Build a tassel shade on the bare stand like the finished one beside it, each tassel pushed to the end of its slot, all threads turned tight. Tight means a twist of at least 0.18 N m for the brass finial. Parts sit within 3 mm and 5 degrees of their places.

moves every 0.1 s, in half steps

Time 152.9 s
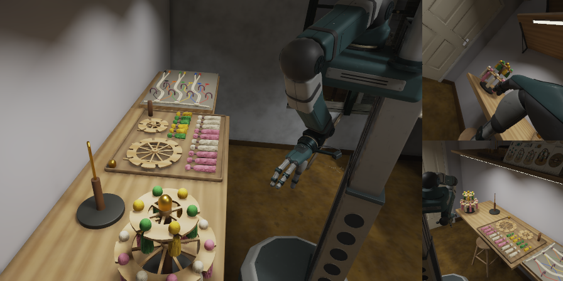C531 R566634421467588465434452442096t515488623i521606624m504606625e555537417

hold
Rm500498500
Ri498500500m500481499
Ri496500500m500456485
Ri495500500m501444462
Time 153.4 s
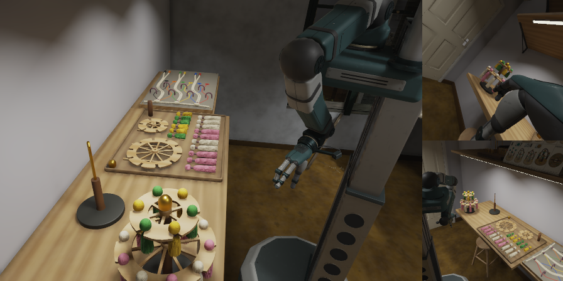C531 R566634421467588465434452442087t515488623i519605624m504574618e555537417

Rm502457456
Ri498500500m502481468
hold
Rm501498493
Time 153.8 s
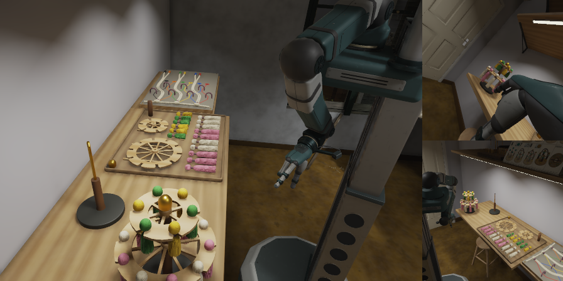C531 R566634421467588465434452442072t515488623i516605624m506544579e555537417

Rt500501500i499499500m500500495
R490498492t500511501i499489501
R472496478498502502500t500514501
R446492462496504504500t500515501i500485501
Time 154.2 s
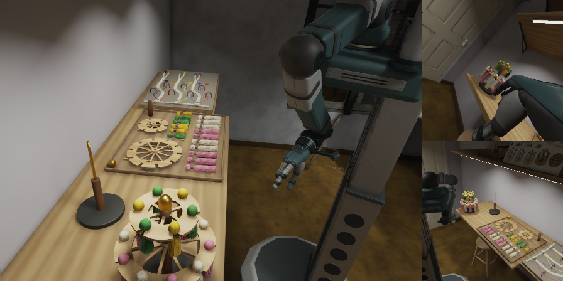C531 R562634418466587464434451443055t515499624i515595625m506544575e555535417

R426488450496506504500t500513500i500487500
R410482446496508502500t500513500i500487500
R404476452496510500500t500513500i500489500
R400468466496514496500t500512500i500489500
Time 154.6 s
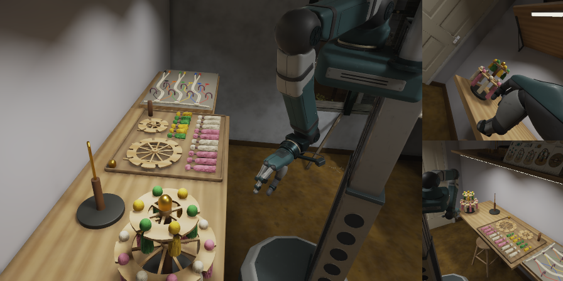C531 R544630408463586464431449449032t515514624i515579625m506544575e550522418

R398462482494518494500t500503500i500496500m500500499
R396458500494522492500t501512498i502487498m500500497
R398456518494524488500t500502500i500497500m500499500
R402452534494528486500t500499500i499500500m500500501
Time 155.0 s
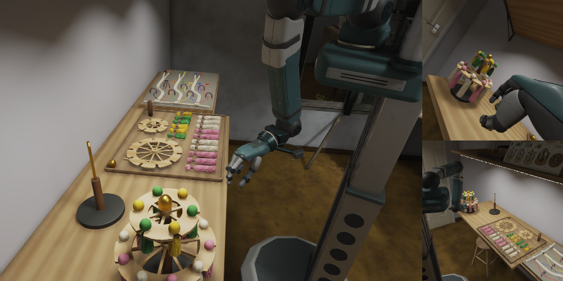C531 R523621408464587466420452463020t516522624i516570625m506543573e544506426

R410452548494530484500t500507499i500493499m500500499
R416452562494530484500t499500500i500501500m500500501
R422452572494532484500m500500501
R430452578492532484500t500496501
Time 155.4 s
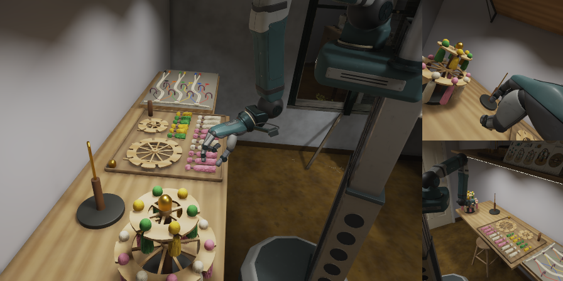C531 R506611421467589469409461484020t515522624i516571625m506543574e539490439

R438452584492532482500
R446450590492534482500
R452450594490534484500
R460450596490534486500
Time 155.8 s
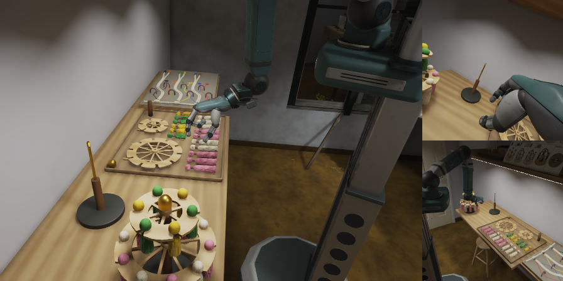C531 R495601439471591470404473509022t515521624i516572625m506543574e540476454

R466448598490532486500
R472448600490534486500
R480448602490534486500
R488448604490534486500
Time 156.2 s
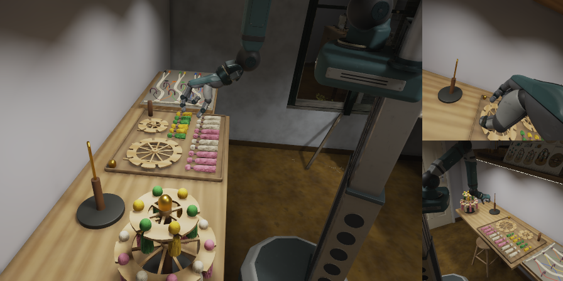C531 R490590459473591469407484533022t515521624i516572625m506543574e545463468

R496448604490534486500
R504448604488534488500
R510446602488534488500
R512452590490530490500
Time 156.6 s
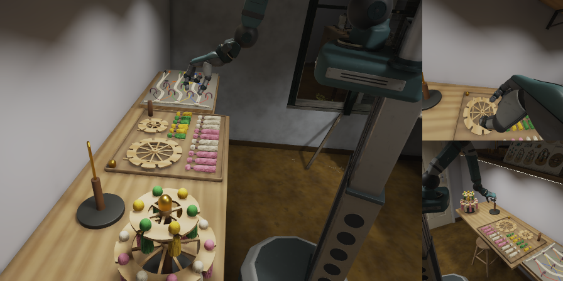C531 R491579479474591468417496556022t515521624i516572625m506543574e555451479

R514464572492524492500
R510480546496516496500
R504492522
R500498506
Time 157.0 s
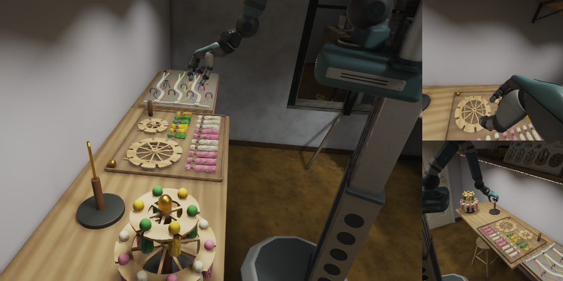C531 R493576486473591467423500564022t515521624i516572625m506543574e560447483

hold
hold
R500502500500500500500
R500510500e500510500
R500518500e502520500
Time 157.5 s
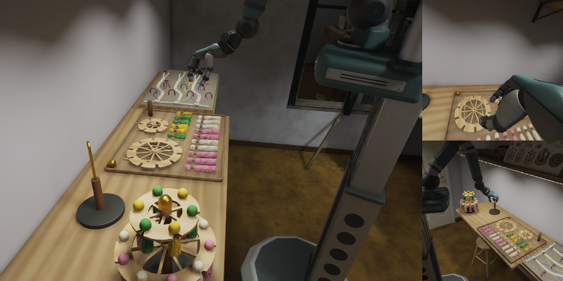C531 R493577486473591467423500563022t515521624i516572625m506543574e560447483

R500528500e502528500
R500536500e500536500
R500546500e496544500
R500554500e492550502
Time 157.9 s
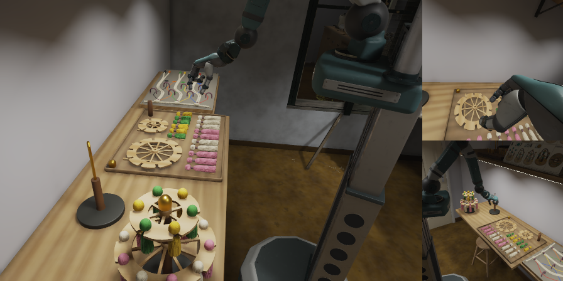C531 R493585486473591467423500563022t515521624i516572625m506543574e560455483

R500552500e494548502
R500544500e500544500
R500544500e500544500
R502544500e500544500
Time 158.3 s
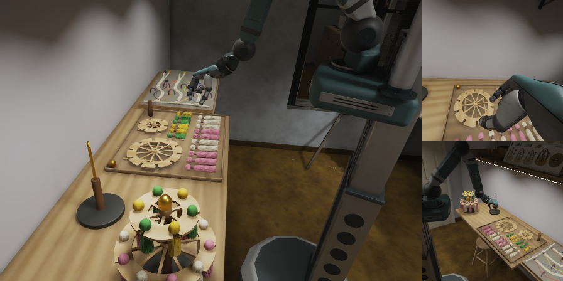C531 R493595486473591467423500563022t515521624i516572625m506543574e559465483

R500542502e502542500
R500542502e502542500
R500546500e500544500
R500548500e498546500
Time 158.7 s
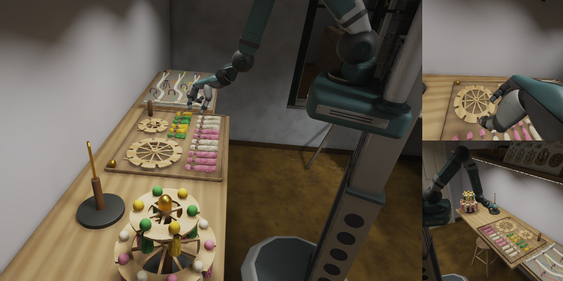C531 R493605486473591467423500563022t515521624i516572625m506543574e559474483

R500544500e502544500
R500542500e502544500
R502544500e500544500
R500544500e500542500
